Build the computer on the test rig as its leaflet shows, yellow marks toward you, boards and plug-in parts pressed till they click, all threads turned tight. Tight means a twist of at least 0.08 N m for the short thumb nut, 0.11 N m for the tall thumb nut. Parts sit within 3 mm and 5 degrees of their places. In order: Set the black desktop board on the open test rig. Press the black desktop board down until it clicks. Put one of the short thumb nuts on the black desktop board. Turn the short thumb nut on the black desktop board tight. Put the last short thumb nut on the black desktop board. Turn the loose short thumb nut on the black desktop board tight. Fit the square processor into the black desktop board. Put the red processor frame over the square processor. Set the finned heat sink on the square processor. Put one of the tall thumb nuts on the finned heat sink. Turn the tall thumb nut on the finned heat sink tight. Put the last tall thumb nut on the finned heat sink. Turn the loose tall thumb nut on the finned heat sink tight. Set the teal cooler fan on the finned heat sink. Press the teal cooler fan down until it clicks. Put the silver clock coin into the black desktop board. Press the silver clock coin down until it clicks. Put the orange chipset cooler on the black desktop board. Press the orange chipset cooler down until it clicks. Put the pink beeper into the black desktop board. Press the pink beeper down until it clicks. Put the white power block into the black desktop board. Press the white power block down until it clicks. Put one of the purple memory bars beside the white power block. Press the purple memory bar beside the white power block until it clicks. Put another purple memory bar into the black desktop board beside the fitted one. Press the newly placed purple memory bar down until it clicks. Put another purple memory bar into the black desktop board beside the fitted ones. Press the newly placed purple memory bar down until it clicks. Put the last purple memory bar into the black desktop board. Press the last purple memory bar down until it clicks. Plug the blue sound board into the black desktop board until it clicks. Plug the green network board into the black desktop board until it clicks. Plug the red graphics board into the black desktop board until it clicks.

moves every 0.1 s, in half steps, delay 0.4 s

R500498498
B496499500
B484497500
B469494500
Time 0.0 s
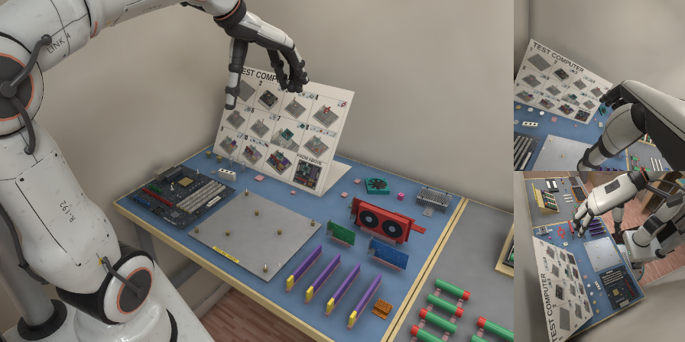C534 R497590455499600499578501562136t521485675i530648677m506649678r482650673l460647646e428537339

B456491500
B448489500
B446489500
B449490500
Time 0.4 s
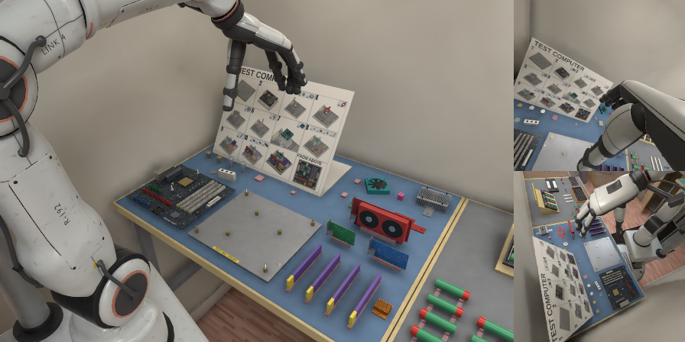C534 R493591450499600499578501562136t521485675i530649677m506649678r482650673l460647646e424537334

B457491500
B468493500
B483496500
R503502503
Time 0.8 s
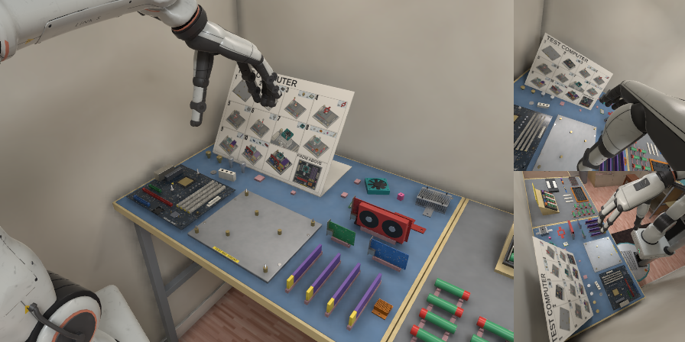C534 R479590434499600499578501562136t521484675i530649677m506649678r482650673l460647646e412537320

hold
hold
hold
hold
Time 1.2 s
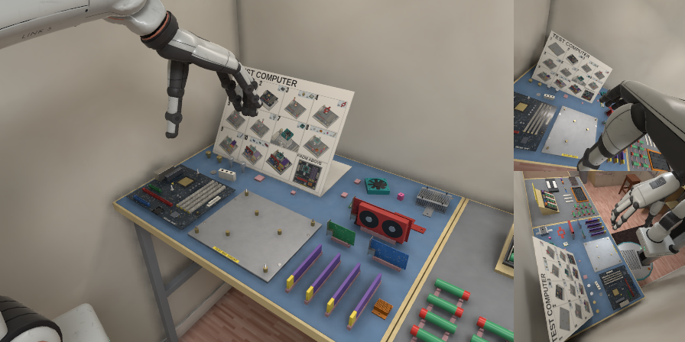C534 R471590424500600500578500562136t521484675i530649677m506649678r482650673l460647646e403537308

hold
hold
Rm500498500
Ri497500500m500479499r500489502l500498501
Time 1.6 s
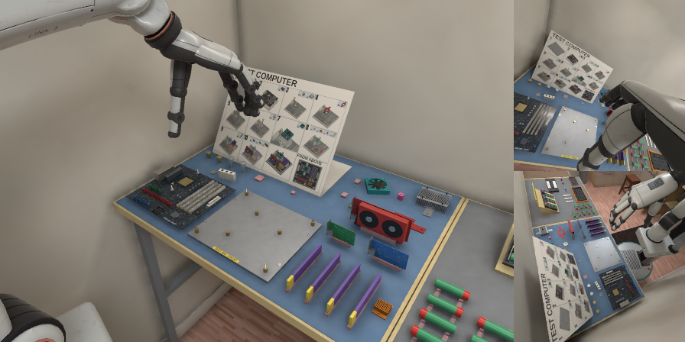C534 R471590425499600499578501562136t521484675i530649677m506649678r482650673l460647646e403537309

Ri494500500m500443482r500447494l502472509
Ri493500499m502425449r502413457l508428497
Ri495500499m503442434r504428428l510414458
Rm503474451r502469434l506446433
Rm501494479r501496467l502483450
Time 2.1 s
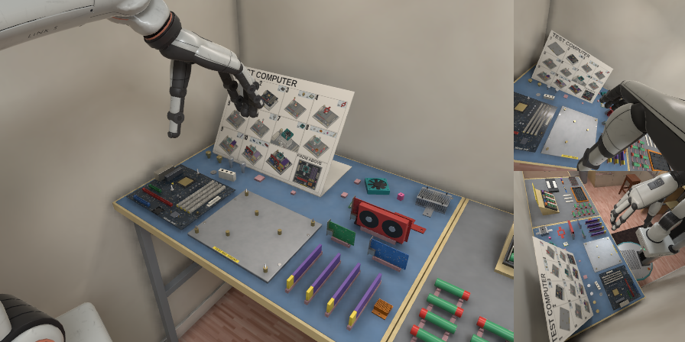C534 R471590425499600499578501562128t521484675i527648677m505620674r482628674l461638650e403537309

Rm500499494l500501478
Rm500500498r500500497
Rl501501496
hold
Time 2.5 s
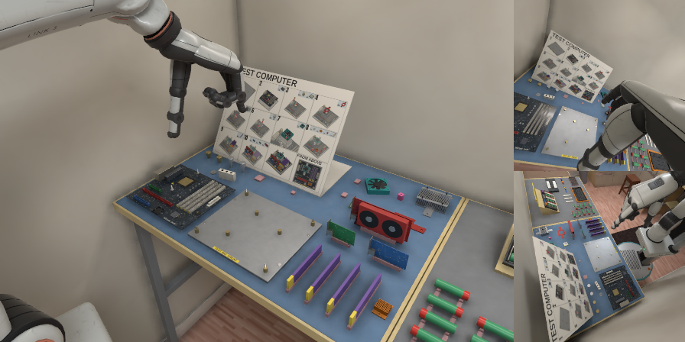C534 R471590425499600499578501562099t521484675i522648676m509562607r485557597l469554592e403537309

hold
R500482498t500501500i500495501
R497468503500496500500t500506501i500486502
R483484523500488500500t500511501i500482502
R468514544500478498500t500515501i500485501
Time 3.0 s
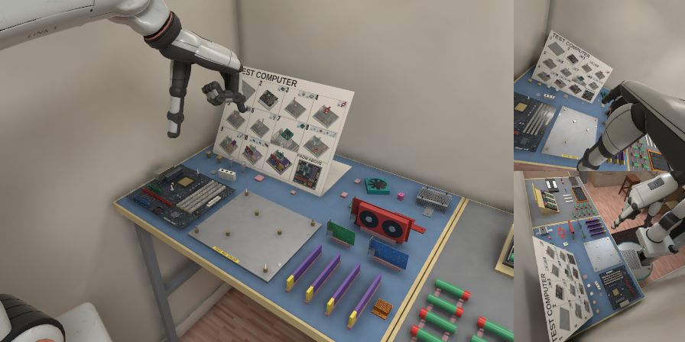C534 R471590425499600499578501562099t521484675i522648676m509562605r485557594l470555585e403537309

R459544555502468498500t500513500i500487500
R454560560504460499500t500512500i500488500
R456568560504454499500t500512500i500488500
R454572562506448499500t500513500i500488500
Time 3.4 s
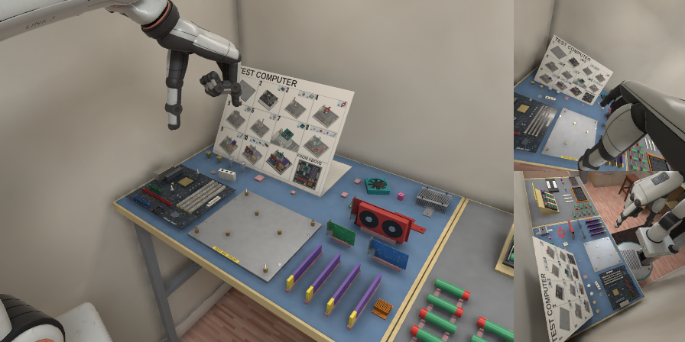C534 R470587427500600500576501566086t522491676i522634678m509562605r485557594l470555585e404537310

R457568558508446500500t500512500i500488500
R459564555508446500500t500511500i500488500
R462560551508448502500t500510500i500495500
R465558550508450502500t500510500i500496500
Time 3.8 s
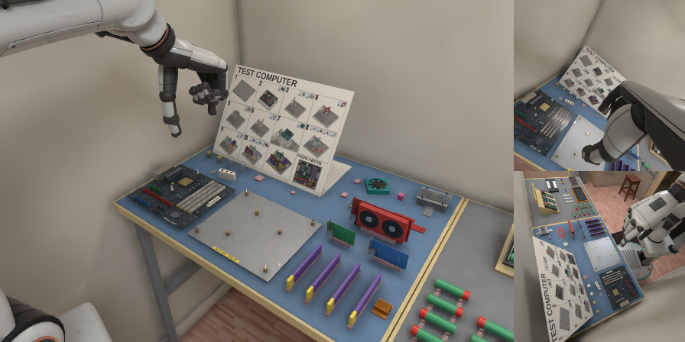C534 R459600442501600500549499587057t522510677i522615678m509562605r485557594l470555585e407536316

R467558550508450502500t500499500
R465558550507448504500t500507499i500488498m500500498r500500498l500501498
R462562551507446504500t499502500i499499500m500500501r501500500l500501500
R463564555507446504500t500505500m500500501
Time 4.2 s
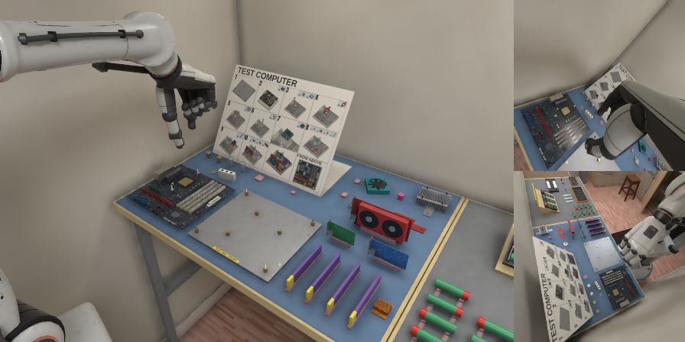C534 R450613453501600503515496599039t522523677i522604678m509562605r485557594l470555585e410536323

R461568559507444506500r500500501l501500501
R458568560507446506500
R456570562507450506500
R456568560505454505500
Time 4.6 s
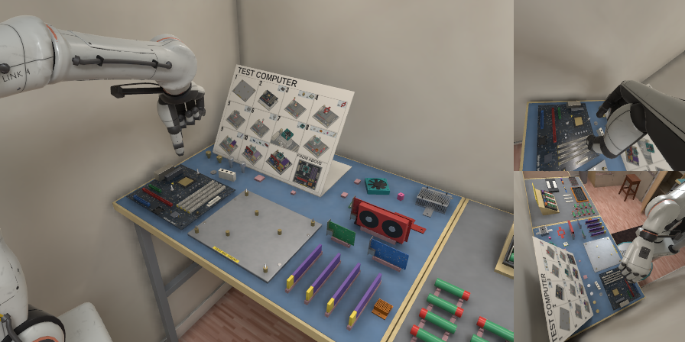C534 R441627466498600507470493595029t521529676i522599678m509562605r486557594l469556584e419538342

R461564555503462505500
R467552546503472505500
R475536531503482503500
R486524519503490503500
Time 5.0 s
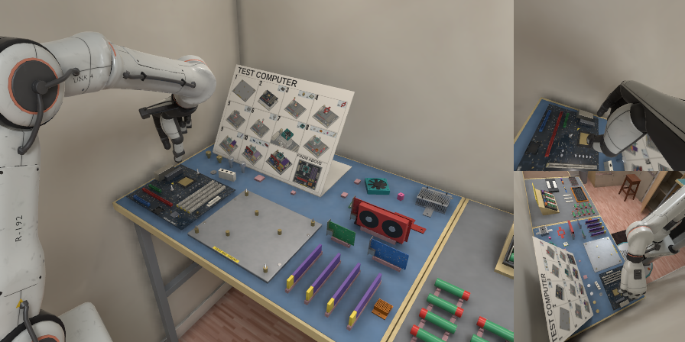C534 R432640478493599509440489579029t521531676i521601678m509562606r486557594l470556585e425545359

R492510508
hold
hold
hold
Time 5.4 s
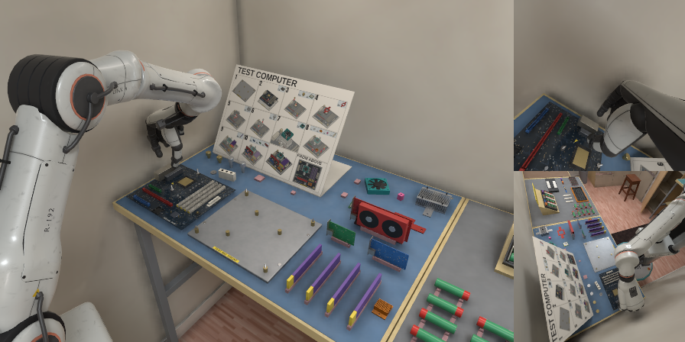C534 R424653489489599508423487562029t521531676i521601678m509562606r486557594l470556585e429557376

hold
hold
R500496498
R501496496
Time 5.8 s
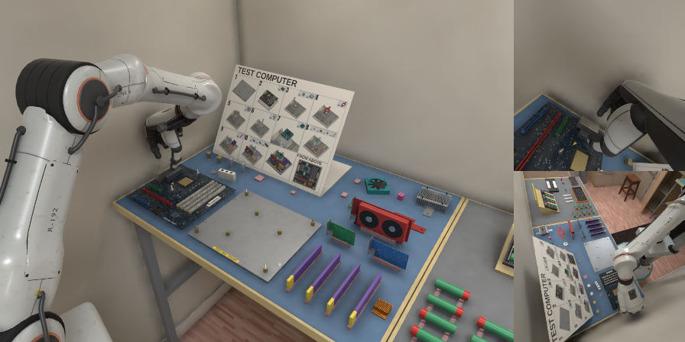C534 R424654490488599508423485562029t521531676i521601678m509562606r486557594l470556585e429557377

R501496496
hold
hold
hold
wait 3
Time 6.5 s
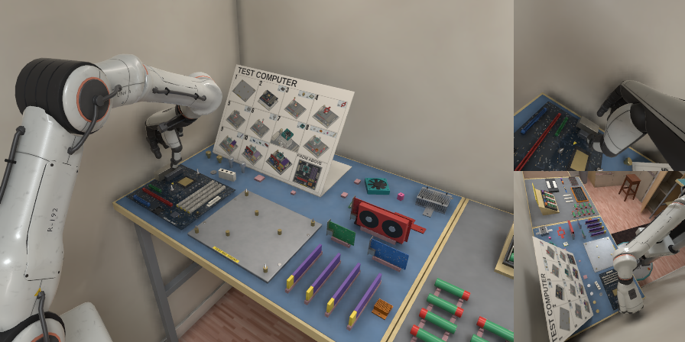C534 R424654489488599508423485562029t521531676i521601678m509562606r486557594l470556585e429557377

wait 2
R490510490500498498500
R481526482
R483534484
R493534492
R499532496
R499524496
R499512496
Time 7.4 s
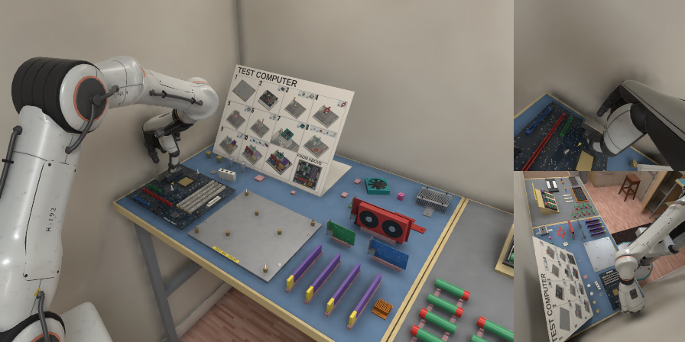C534 R421658487489599508422486561029t521531676i521601678m509562606r486557594l470556585e428557376

hold
R500500498
hold
Rt500502500i500497500
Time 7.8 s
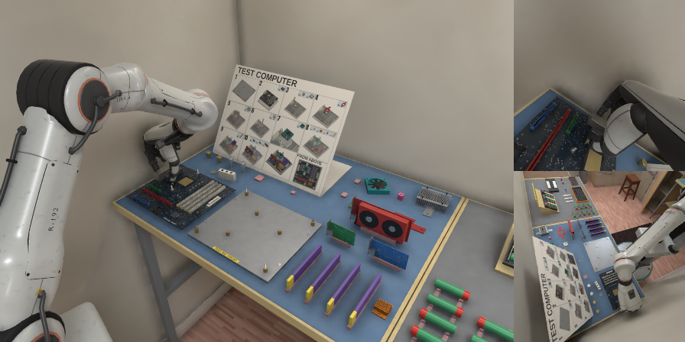C534 R421664487489599508422486561029t521531676i521601678m509562606r486557594l470556585e429558378

Rt500505500i500494500
hold
Ri500494500
Rt500503500i500500499
Rt500503500
Rt500505499i501491498r500500499l500500499
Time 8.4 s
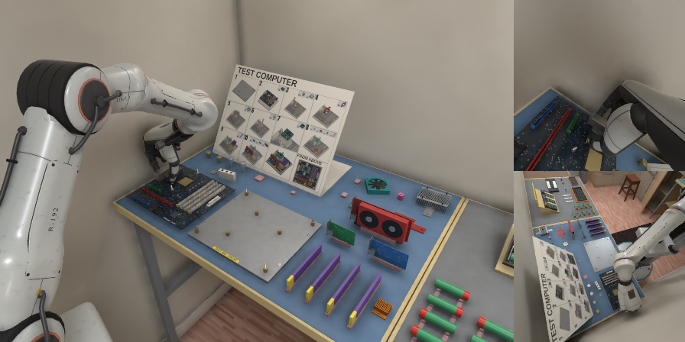C534 R421664487489599508422486561023t522535676i521598678m509562605r486557594l470556585e429558378

Rt501519495i503475494m500500496r500500496l500500497
Rt502532490i505463488m500499495l501500496
Rt503537487i506460485m500500495r500500496l501501496
Rm500500495r500500496l501501496
Rt504537487i507462486m500500495r500500496
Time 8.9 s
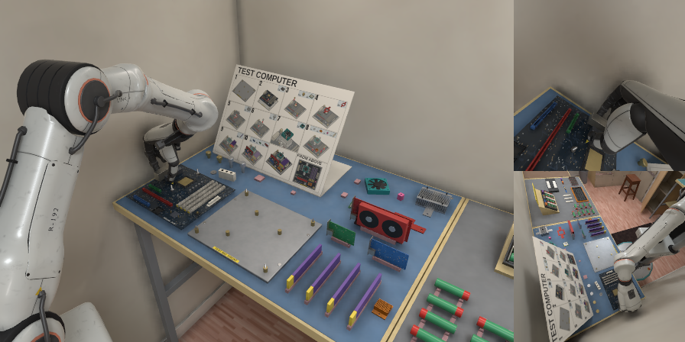C534 R421664487489599508422486561020t522537676i522595678m509562604r486557593l470556584e429558378

Rm500500496r500501496l500501497
Rm500500496r500501496l500501497
Rm500500496r500501496l500501497
Rm500500496r500501496l500501497
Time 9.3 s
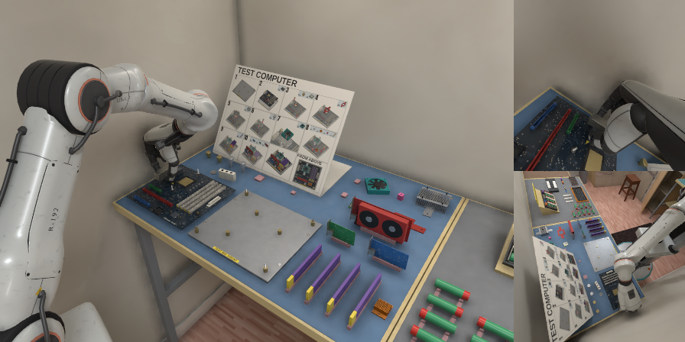C534 R421664487489599508422486561019t521538676i521594678m509562598r486557588l470557579e429558378

Rm500501497l500501497
R500496498m500501497r499502498
R500484498
R500464498m500502499r499502499
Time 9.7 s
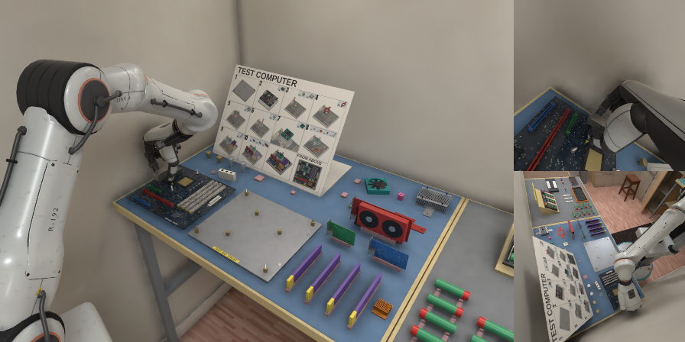C534 R421664487489599508422486561019t523538676i526594678m509562592r486558582l469558575e429558378

R505442495
R515430489t504539487r500501499
R535424479498500498500
R556432467497500497500
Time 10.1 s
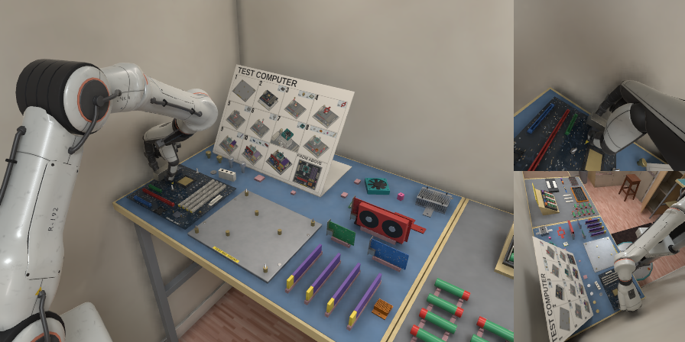C534 R421661487489599508422486561020t523537676i526593678m509563589r486560580l469559573e428557377

R575456457
R586480453495500497500t506541485i501465486
R588492452
R589494450495500497500
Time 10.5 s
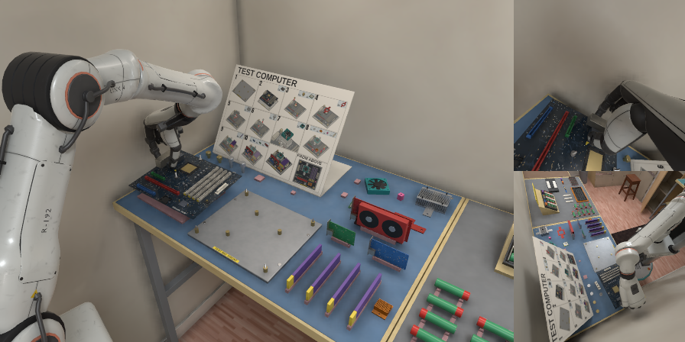C534 R429647483489599509422486561021t522536677i526592678m509564589r486561580l469559572e429553371

R589496450493500496500i506467487
R591496450
R591498450
R588498452495500497500
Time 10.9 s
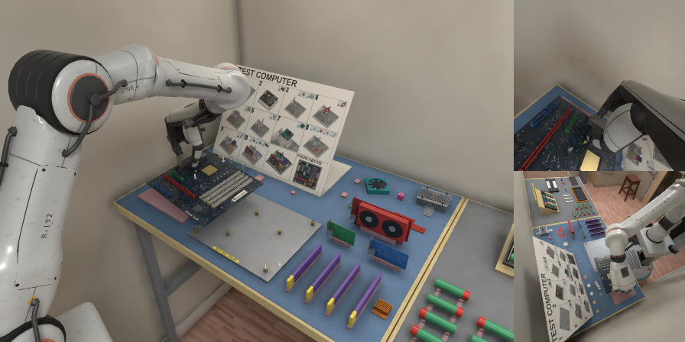C534 R448645473490599508422487562021t525535677i521591677m509564589r486561580l469559572e435552367

R588502452493500496500
R584508453493500496500
R568526462t501541485i506467488
R547538471
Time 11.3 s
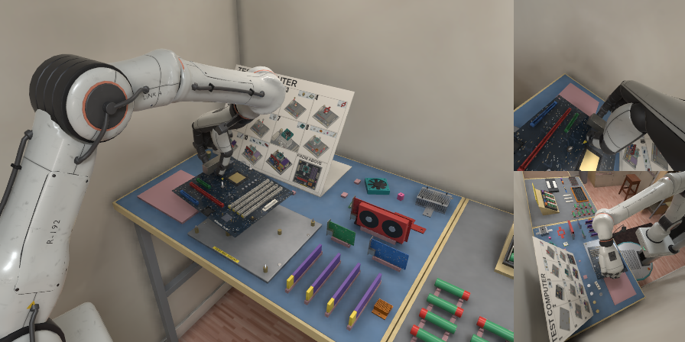C534 R467645464490599506422488562021t525535677i521591677m509564589r486561580l469559572e443554365

R524538485
R508526493
R498510498497500497500
hold
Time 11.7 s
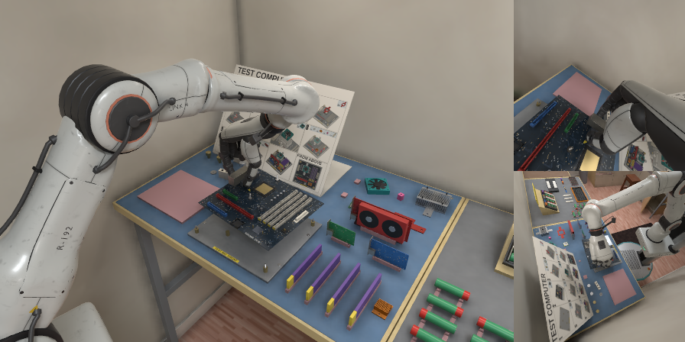C534 R483650456491599504422490562021t524535677i523592677m509564589r486561580l469559572e450558365

hold
hold
hold
R500496498497500497500
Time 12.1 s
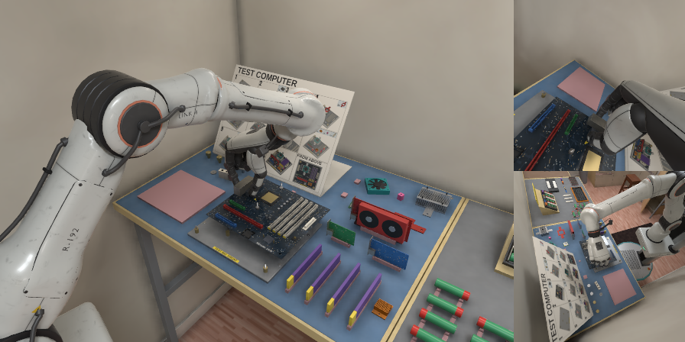C534 R483655455491600503422491562021t523535677i523592677m509564589r486561580l469559572e452559366

hold
hold
R492496492498500498500
R483498486
R477496483497500495500
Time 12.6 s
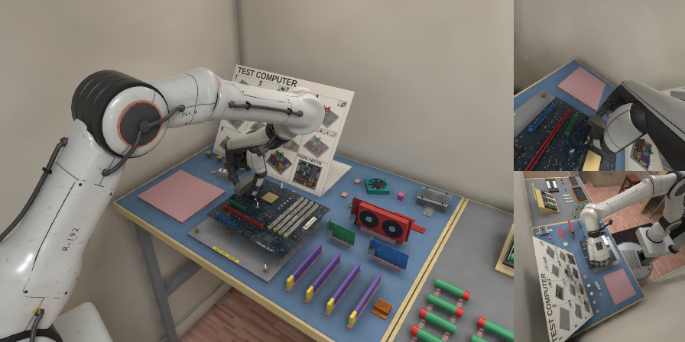C534 R484655455491600502422492562021t523535677i523592677m509564589r486561580l469559572e451560366

R479496483
R479498483
R479498483
R481498486497498497500
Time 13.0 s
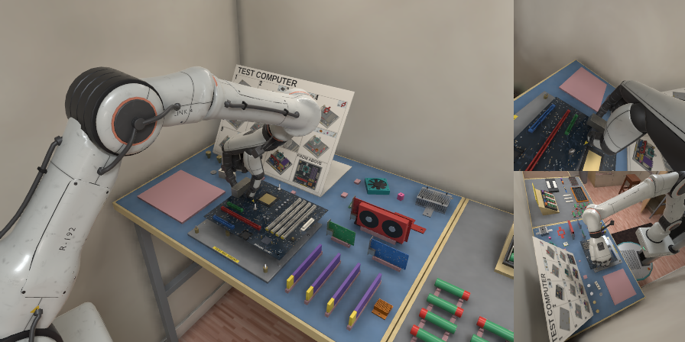C534 R481655453492600502422493562021t523535677i523592677m509564589r486561580l469559572e449557364

R482496488
R486496491
R490496492
hold
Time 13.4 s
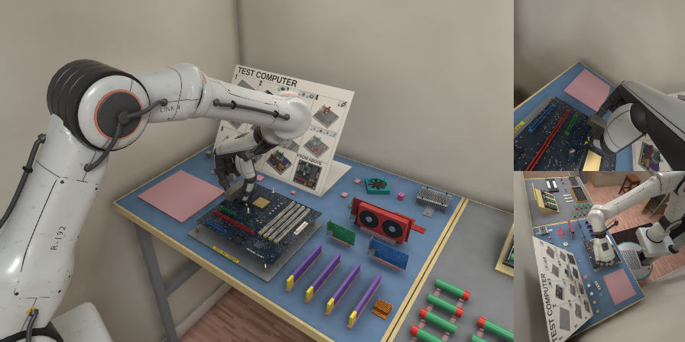C534 R477656450493600502422494562021t523535677i523592677m509564589r486561580l469559572e446554362

hold
hold
hold
hold
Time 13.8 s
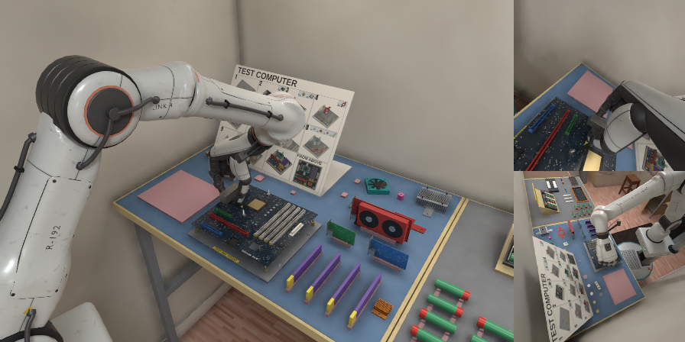C534 R474656449494600501422494562021t523535677i523592677m509564589r486561580l469559572e445553361

hold
hold
hold
R498502498t504542485i504467488
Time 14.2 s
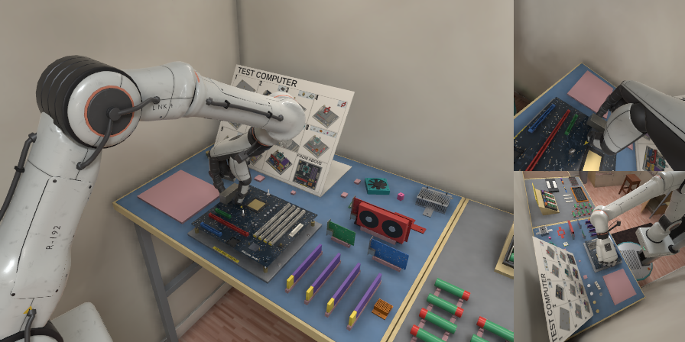C534 R474656449493600501422494562021t523535677i523592677m509564589r486561580l469559572e445553361

R498508498497502497500
R500512498
R500508498
hold
R499506496
hold
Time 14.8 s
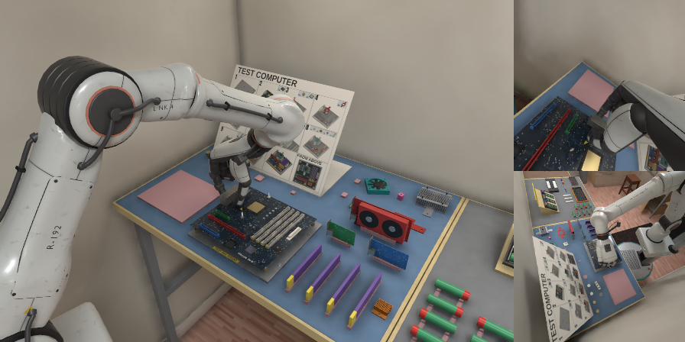C534 R474658449494600500422495563021t523536677i521592677m509564589r486561580l469559572e445553361

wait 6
R499502496
R499498496498498500500
R499498496498494498500
R499498496498492498500
R498498498498494498500
hold
